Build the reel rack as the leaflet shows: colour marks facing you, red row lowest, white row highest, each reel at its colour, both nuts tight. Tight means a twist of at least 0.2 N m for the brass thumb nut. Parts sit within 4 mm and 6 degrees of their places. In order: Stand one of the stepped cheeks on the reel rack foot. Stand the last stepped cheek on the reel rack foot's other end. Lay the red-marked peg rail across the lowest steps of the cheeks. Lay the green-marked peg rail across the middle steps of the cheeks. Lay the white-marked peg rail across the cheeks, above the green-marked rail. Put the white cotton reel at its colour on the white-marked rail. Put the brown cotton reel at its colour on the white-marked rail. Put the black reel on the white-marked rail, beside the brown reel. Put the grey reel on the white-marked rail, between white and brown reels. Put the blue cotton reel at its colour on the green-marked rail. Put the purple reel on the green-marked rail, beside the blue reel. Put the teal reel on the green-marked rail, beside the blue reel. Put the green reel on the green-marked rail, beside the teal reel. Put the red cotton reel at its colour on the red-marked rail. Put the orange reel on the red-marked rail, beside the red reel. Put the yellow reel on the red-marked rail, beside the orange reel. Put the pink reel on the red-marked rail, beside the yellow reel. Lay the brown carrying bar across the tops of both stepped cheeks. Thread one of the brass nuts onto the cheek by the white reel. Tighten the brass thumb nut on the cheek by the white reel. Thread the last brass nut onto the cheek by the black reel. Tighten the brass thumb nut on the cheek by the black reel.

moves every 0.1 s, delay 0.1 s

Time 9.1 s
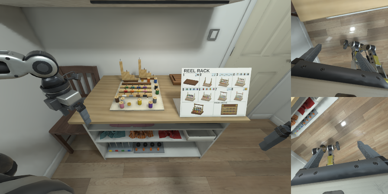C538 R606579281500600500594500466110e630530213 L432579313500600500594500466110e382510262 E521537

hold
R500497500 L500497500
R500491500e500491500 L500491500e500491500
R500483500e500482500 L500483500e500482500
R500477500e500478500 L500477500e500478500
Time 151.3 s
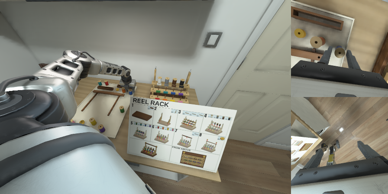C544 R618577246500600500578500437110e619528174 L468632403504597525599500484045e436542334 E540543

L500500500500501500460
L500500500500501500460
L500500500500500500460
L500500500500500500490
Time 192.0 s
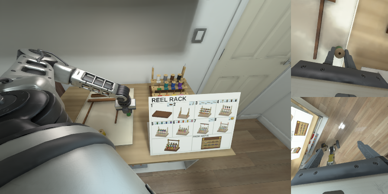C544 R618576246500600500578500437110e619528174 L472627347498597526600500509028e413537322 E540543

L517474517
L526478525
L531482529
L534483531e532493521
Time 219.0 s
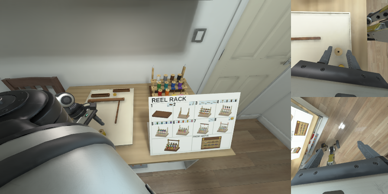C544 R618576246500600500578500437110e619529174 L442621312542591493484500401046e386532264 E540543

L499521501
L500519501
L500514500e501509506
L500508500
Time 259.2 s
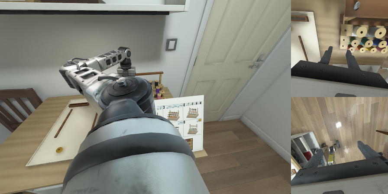C540 R602578167500600500519500402110e557530111 L469596395500600500600500498044e438543330 E580539

hold
B495500500
B484500501
L498500500 B471500501
B467500501
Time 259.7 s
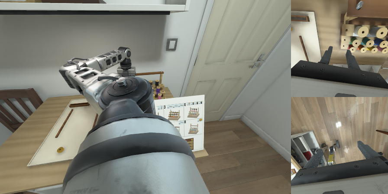C540 R602578167500600500519500402110e556530111 L469595395499600500600501498044e437543330 E580539

B476500501
B491500503
B500500515
B502500532
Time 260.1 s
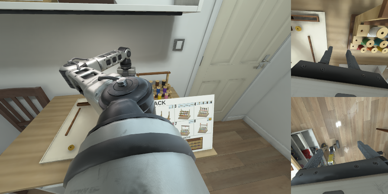C540 R603578167500600500519500402110e557530111 L469596395500600500600500498044e439543331 E580539

R499499501 L498500500 B501500548
R499499501 L497501500 B500500557
R501500501 L499500500 B500500559
L500500500 B500500553
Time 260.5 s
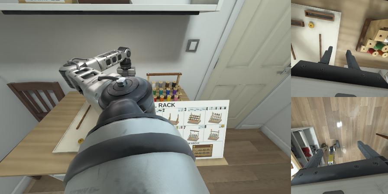C540 R603578167500600500519500402110e560530113 L468596395500600500600500498044e435543329 E580539

B500500540
B500500522
R500500499 L502500500
R500501498
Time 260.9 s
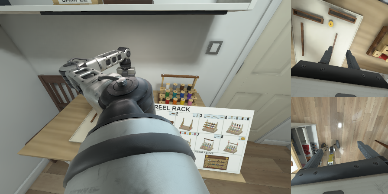C540 R603578167500600500519500402110e557530111 L468596395500600500600500498044e438543330 E580539

R499500499
L500500500
hold
hold
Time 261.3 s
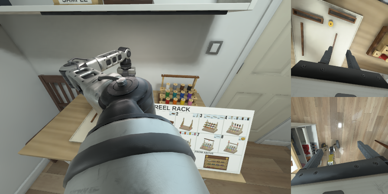C540 R602578167500600500519500402110e557530111 L469596395500600500600500498044e438543330 E580539

L499496501500498500500
L496494503500495500500
L493504507500491500500
L490516510500487500500
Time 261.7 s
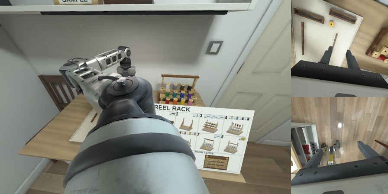C540 R602578167500600500519500402110e557530111 L468594396500600500600500502044e438542331 E580539

L488524512500485500500
L487526513500484500500
L487526514501483500500
L487526514501482500500
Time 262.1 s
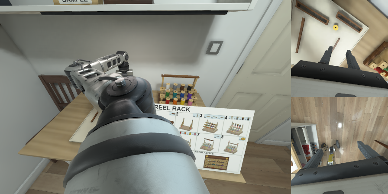C540 R602578167500600500519500402110e557530111 L463603401500600499597500523044e440545333 E580539

L487526513500483500500
L487526513500483500500
L488525513501484500500
L488524512501485500500
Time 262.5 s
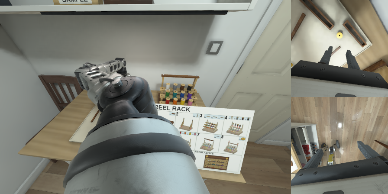C540 R602578167500600500519500402110e557530111 L457616407500600499586500551044e447550338 E580539

L491522509500488500500
L494519507500491500500
L496515504
L499510501
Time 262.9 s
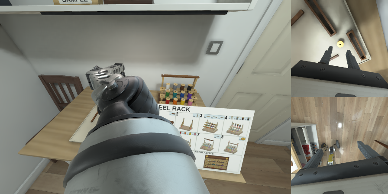C540 R602578167500600500519500402110e557530111 L453625411500600499577500564044e452553341 E580539

L500505500
L500502500
hold
hold
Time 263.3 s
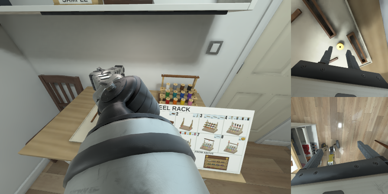C540 R602578167500600500519500402110e557530111 L453628411500600500577500564044e453555341 E580539

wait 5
L501510500500499500500
L502519501
L502521502
L501518501
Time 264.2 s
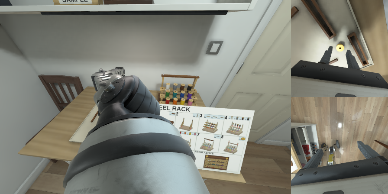C540 R602578167500600500519500402110e557530111 L453632411500600500576500565044e455557342 E580539

L500513500
L499509500
hold
L500501500
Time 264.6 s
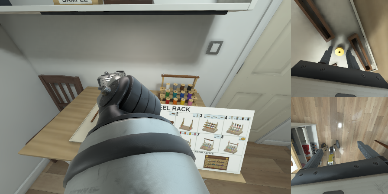C540 R602578167500600500519500402110e557530111 L453638411500600500576500565044e460560343 E580539

hold
L500500500500500500460
L500500500500500500460
L500500500500500500460
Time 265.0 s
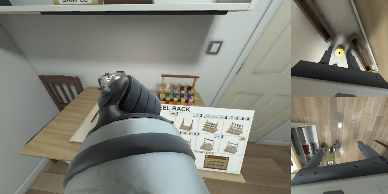C540 R602578167500600500519500402110e557530111 L453638411500600500576500565028e460560343 E580539

L500500500500500500490
L500500500500500500490
L500500500500500500490
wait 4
L502489500500499500500
L505478500500498500500
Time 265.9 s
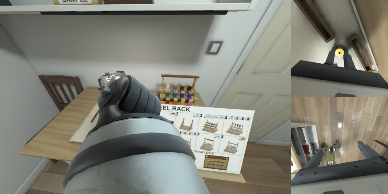C540 R602578167500600500519500402110e557530111 L453638411500600500576500565026e458559343 E580539

L514475501500494500500e489492497
L524477502500489500500
L532475503500485500500
L537472503500482500500
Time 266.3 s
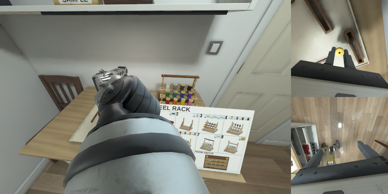C540 R602578167500600500519500402110e557530111 L459629412500600500570500572026e455557342 E580539

L539471503500481500500
L539471503500482500500
L540471503500482500500
L540471503500481500500
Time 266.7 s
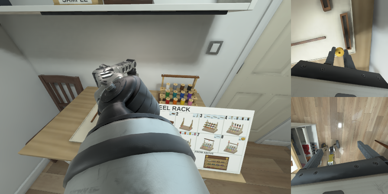C540 R602578167500600500519500402110e557530111 L476616414500600501548500588026e457552344 E580539

L539470503500481499500
L539470503500481499500
L539471503499481500500
L539471504499482500500
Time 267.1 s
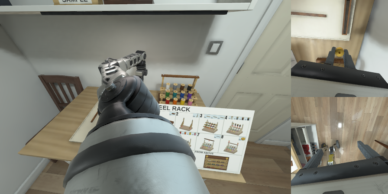C540 R602578167500600500519500402110e557530111 L493603415500600501521499598026e463547349 E580539

L539471504500482500500
L539471503501482500500
L539470503500482500500
L539470503500481500500
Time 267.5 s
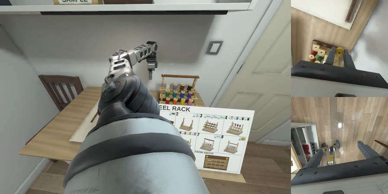C540 R602578167500600500519500402110e557530111 L510590417500600500493500600026e475540354 E580539

L538472503500482500500
L535474503500484500500
L530480503500486500500
L523488502501489500500
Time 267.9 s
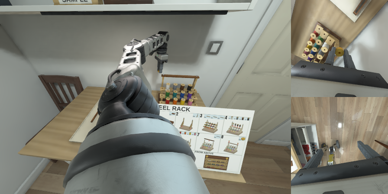C540 R602578167500600500519500402110e557530111 L527578419500600500467500594026e491531357 E580539

L512499501501494500500
L504506501
L500506501
hold
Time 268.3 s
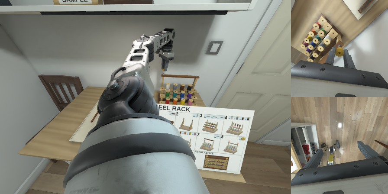C540 R602578167500600500519500402110e557530111 L533576419500600500457500590026e498528357 E580539

hold
hold
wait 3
L500504499
L500509499
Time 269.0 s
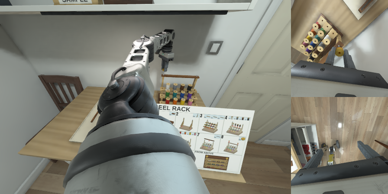C540 R602578167500600500519500402110e557530111 L533577419500600500457500590026e498529357 E580539

L501509500
L501506500
L500505500
L499506500
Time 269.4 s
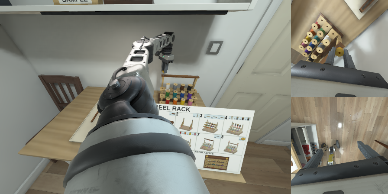C540 R602578167500600500519500402110e557530111 L533580419500600500457500590026e497530357 E580539

L500509500
L500510500
L500507500
hold
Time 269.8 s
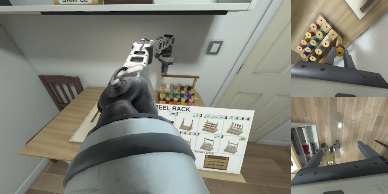C540 R602578167500600500519500402110e557530111 L533584419500600500457500590026e497531357 E580539

hold
hold
L500502501500522500500
L500502501500545500500
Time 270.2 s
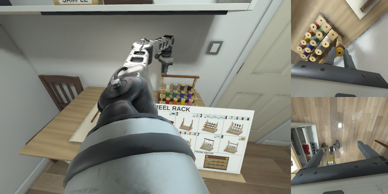C540 R602578167500600500519500402110e557530111 L533584419500600500461500592026e497531357 E580539

L500502501500553500500e500497499
L500502501500553500500
L500502501500553500500
L500502501500554500500
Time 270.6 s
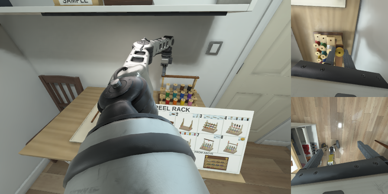C540 R602579167500600500519500402110e557530111 L533585419500600500537500593026e497531357 E580539

L500502501500554500500
L500501501501554500500
L500501501501553500500
L500501501500553500500
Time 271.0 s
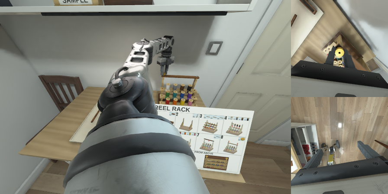C540 R602579167500600500519500402110e557530111 L533585419500600500593500537026e497531357 E580539

L500501501500553500500
L500501501500554500500
L500501501500554500500
L500501501501553500500e499498499
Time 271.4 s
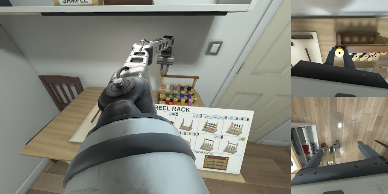C540 R602579167500600500519500402110e557530111 L533585419500600500591500459026e497532357 E580539

L500501501501553500500
L500501501500553500500
L500501501500553500500
L500501501501553500500
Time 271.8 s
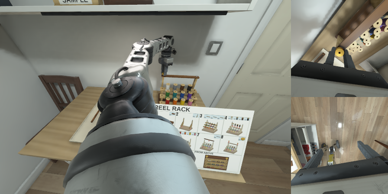C540 R602578167500600500519500402110e557530111 L533584419500600500534500406026e497531357 E580539

L500501500501553500500
L500501501501553500500
L500501501501553500500e500497499
L501501501501553500500
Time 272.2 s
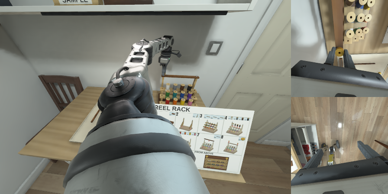C540 R602578167500600500519500402110e557530111 L533584419500600500456500410026e497532357 E580539

L501501501501553500500
L500501501501554500500
L500501501501554500500
L500500501501549500500
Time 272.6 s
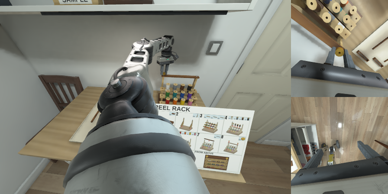C540 R602578167500600500519500402110e557530111 L533584419500600500405500470026e497531357 E580539

L501500501500531500500
hold
hold
hold
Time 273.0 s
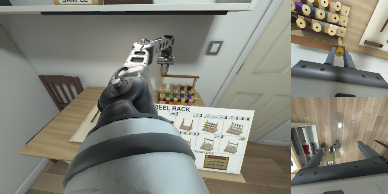C540 R602578167500600500519500402110e557530111 L533584419500600500400500507026e497531357 E580539

L500500500500478499510
L500500500500456499500
L499501501500449500500
L500501500500449500500e500498499
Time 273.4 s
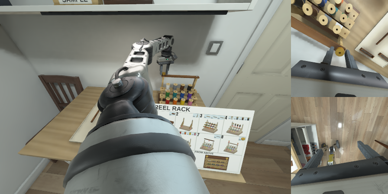C540 R602578167500600500519500402110e557530111 L533584419500600500406500465036e497531357 E580539

L501500500500448500500
L500499500500448500500
L499500500500448500500
L500501500500448500500
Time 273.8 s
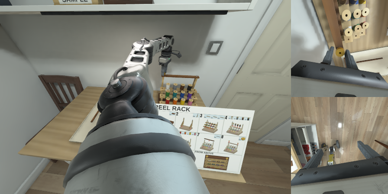C540 R602578167500600500519500402110e557530111 L533584419500600501458501409036e497531357 E580539

L500500500500448500500
L500500499500448500500
L500500499500448499500e500497501
L500500500499448499500
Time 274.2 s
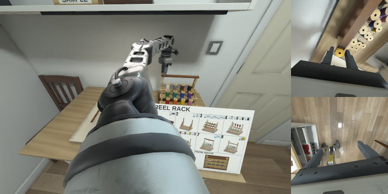C540 R602578167500600500519500402110e557530111 L533584419500600501534501406036e496531357 E580539

L500499500500448500500
L500501500500448500500
L500500500500448500500
L499500500500448500500
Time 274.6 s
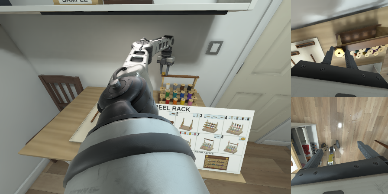C540 R602578167500600500519500402110e557530111 L533584419500600501591500458036e496531357 E580539

L500500500500448499500
L500500500500448499500
L500500500500448500500
L500500500499448500500e503496499
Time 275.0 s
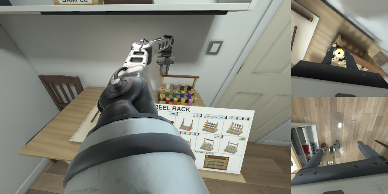C540 R602578167500600500519500402110e557530111 L533584419500600501590500544036e496531357 E580539

L501500500500448499500
L501500500500449500500
L499500500500449500500
L500500500500448500500
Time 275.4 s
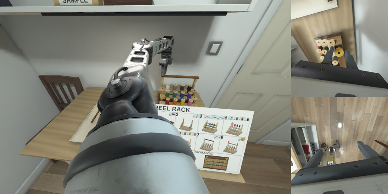C540 R602579167500600500519500402110e557530111 L533585419500600500542500591036e497531357 E580539

L500500500500448499500
L500500500500448499500
L500500500500448500500
L500500500500452500500
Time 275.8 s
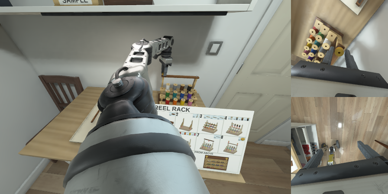C540 R602579167500600500519500402110e557530111 L533585419500600500465500594036e496532357 E580539

L500500500500470500500
L499500500500489500500
hold
hold
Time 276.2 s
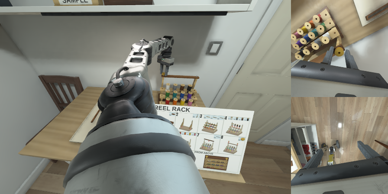C540 R602579167500600500519500402110e557530111 L533585419500600501434500575036e496532357 E580539

L501500500500522500464
L500500500500544500500
L500500500500552500500
L500500500500552500500
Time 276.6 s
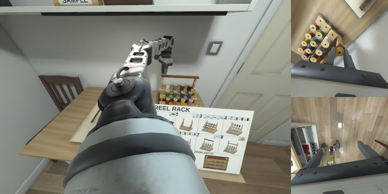C540 R602579167500600500519500402110e557530111 L533585419501600500480500598025e496532357 E580539

L500500500500552501500
L500500500500552501500
L500500501500552500500
L500500501500552500500
